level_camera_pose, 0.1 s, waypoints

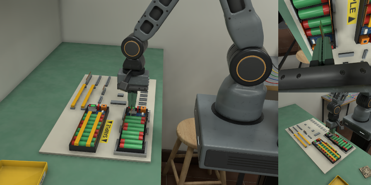R 0 473 870, 0 100 -3, -100 0 8, 0. Base. Camera 559, 2 45 89, 100 -5 0
R500618467500600497400500508000 B500500500

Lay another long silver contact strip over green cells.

R510620447500600495400500508000
